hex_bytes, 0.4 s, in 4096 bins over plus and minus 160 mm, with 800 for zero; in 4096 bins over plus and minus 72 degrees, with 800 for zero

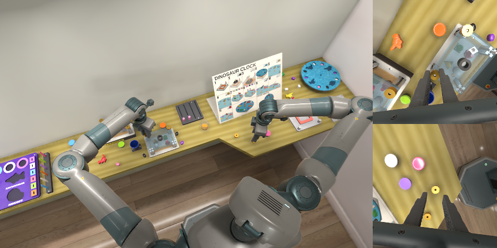R 316 1112 515, 0 100 0, -22 0 -98, 38. L -238 1106 529, 0 100 0, 89 0 -46, 21. Base. Camera 2041, -3 88 47, 100 3 0

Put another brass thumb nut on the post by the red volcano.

800800800800800800B3D8027FD7FF80080136EB76800800800
